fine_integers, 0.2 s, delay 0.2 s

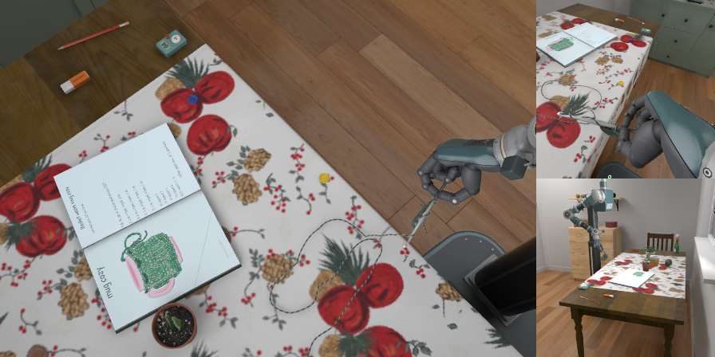R 141 -239 862, 44 22 -87, 17 -97 -16, 0, tips 18 37 106, 20 52 109, 6 45 63, -10 43 56, -22 42 51. Camera 521 -145 1669, -19 -33 -92, -81 58 -4
14097,-23865,86222,-28603,-1891,-6949,0,1810,3719,10645,2030,5174,10884,624,4481,6276,-1008,4336,5574,-2190,4164,5117

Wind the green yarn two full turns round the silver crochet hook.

19143,-26134,88311,-28508,-653,-8866,0,1880,4444,10280,2069,4417,10398,625,4488,6275,-1021,4364,5549,-2152,4162,5121
